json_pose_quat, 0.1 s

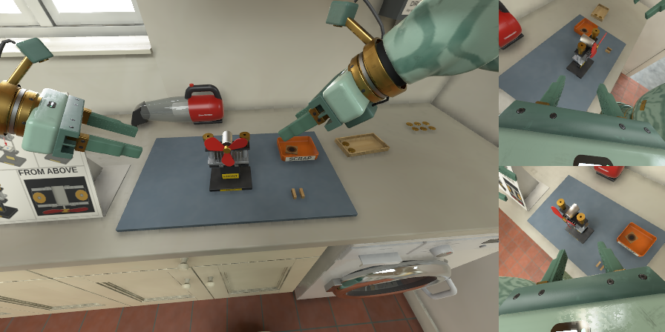R 435 -112 1164, 41 49 -77, 77 -64 0, 58. L 447 189 1136, 31 -70 -65, -91 -41 1, 61. Base. Head -5 46. Camera 155 -6 1352, 69 -6 -72, -8 -100 0
{"right": {"position": [0.435, -0.112, 1.164], "rotation": [0.144, -0.851, -0.401, -0.307], "gripper": 0.058}, "left": {"position": [0.447, 0.189, 1.136], "rotation": [0.233, 0.763, -0.490, 0.351], "gripper": 0.061}, "base": [0.000, 0.000, 0.000], "head": [-0.080, 0.802]}

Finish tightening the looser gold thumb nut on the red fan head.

{"done": true}
